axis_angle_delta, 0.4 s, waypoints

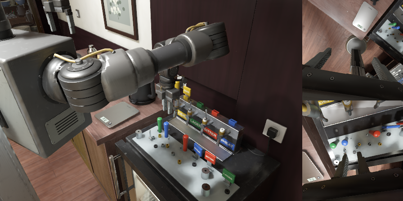R 508 -248 204, 1 0 -100, -39 -92 0, 25. L 384 186 560, 0 0 -100, 0 -100 0, 110. Base. Camera -229 -616 766, 72 45 -53, 50 -86 -4

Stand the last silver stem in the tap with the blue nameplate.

right position: -3.5 8.0 -10.2; rotation: -0.11 0.98 -0.17 0.2
left position: 0.0 0.1 0.0
base: 0.0 0.0 0.0
